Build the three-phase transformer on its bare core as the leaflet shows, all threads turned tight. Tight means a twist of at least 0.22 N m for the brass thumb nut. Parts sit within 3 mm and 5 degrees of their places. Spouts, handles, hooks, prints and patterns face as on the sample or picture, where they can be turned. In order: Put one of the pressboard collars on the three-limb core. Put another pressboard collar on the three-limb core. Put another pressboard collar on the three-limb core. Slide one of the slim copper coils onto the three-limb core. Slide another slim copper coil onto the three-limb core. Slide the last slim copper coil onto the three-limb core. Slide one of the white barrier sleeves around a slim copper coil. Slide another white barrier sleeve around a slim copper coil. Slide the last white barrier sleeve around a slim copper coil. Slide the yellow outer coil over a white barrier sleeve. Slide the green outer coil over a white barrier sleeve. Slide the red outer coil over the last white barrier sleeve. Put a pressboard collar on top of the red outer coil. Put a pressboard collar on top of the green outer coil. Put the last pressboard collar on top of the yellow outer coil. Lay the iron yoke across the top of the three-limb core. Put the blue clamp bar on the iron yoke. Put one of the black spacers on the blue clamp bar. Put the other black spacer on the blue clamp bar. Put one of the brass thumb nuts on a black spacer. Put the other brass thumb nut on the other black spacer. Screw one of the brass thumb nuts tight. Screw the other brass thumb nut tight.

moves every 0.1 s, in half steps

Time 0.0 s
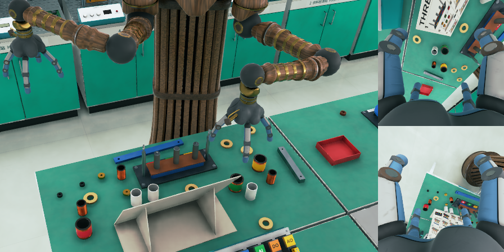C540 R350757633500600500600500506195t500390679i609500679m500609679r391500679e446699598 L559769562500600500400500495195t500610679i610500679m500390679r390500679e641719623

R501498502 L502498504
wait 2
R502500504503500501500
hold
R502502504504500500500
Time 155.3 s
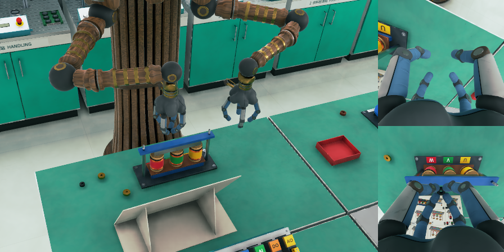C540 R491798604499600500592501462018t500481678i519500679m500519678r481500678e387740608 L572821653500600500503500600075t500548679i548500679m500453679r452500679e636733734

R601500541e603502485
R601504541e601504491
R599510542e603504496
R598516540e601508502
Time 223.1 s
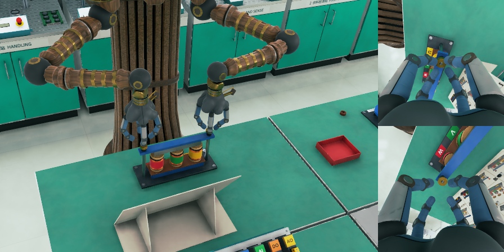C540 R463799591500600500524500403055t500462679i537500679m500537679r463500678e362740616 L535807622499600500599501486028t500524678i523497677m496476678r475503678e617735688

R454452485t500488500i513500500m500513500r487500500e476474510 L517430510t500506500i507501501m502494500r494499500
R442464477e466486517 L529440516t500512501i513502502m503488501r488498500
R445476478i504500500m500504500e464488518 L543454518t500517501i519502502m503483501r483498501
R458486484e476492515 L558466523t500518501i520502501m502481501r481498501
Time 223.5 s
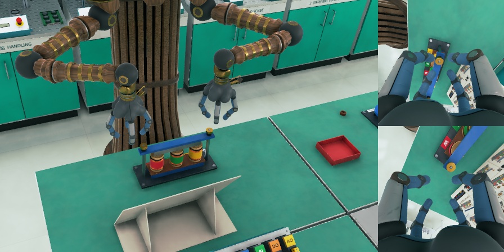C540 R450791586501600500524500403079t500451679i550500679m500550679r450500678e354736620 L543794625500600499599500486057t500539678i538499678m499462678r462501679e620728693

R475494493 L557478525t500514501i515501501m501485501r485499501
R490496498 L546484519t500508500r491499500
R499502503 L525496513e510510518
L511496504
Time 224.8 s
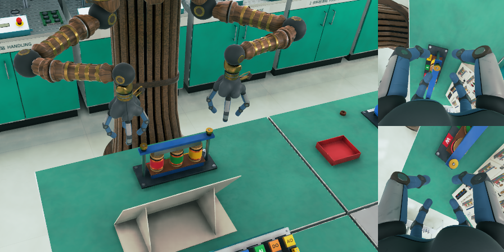C540 R449790586500600500524500403079t500451679i550500679m500550679r450500678e352735621 L552791628500600500599500486079t500550679i549500679m500451679r450500679e625727702

hold
hold
hold
hold
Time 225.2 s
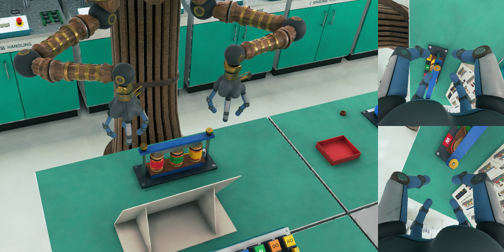C540 R449790586500600500524500403079t500451679i550500679m500550679r450500678e352735621 L552791628500600500599500486079t500550679i549500679m500451679r450500679e625727702

hold
hold
hold
hold
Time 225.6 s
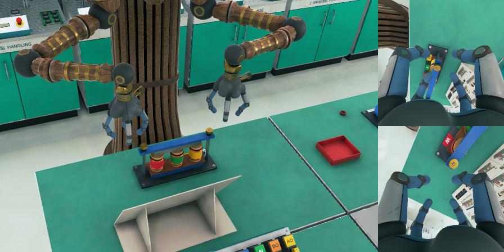C540 R449790586500600500524500403079t500451679i550500679m500550679r450500678e352735621 L552791628500600500599500486079t500550679i549500679m500451679r450500679e625727702

done
